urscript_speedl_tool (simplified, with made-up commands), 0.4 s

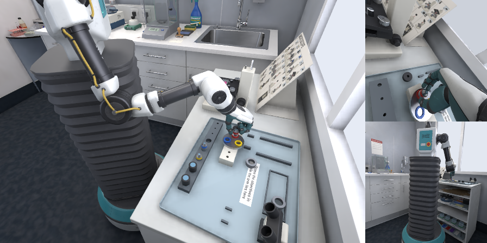R 189 493 521, 0 100 -1, 98 0 20, 24, tips 15 27 124, 23 66 126, 6 66 125, -10 41 64, -22 40 58. Base. Camera 1382, -2 65 76, 100 3 0

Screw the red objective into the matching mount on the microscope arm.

speedl(in_tool([0.000, -0.001, 0.000, 0.00, -0.01, -1.95]), a=5)
rq_move(193)
set_thumb([0.000, 0.000, 0.000])
set_index([0.000, 0.000, 0.000])
set_middle([0.000, 0.000, 0.000])
set_ring([0.000, -0.003, 0.005])
set_little([0.000, -0.001, 0.003])
set_base([0.000, 0.000, 0.000])
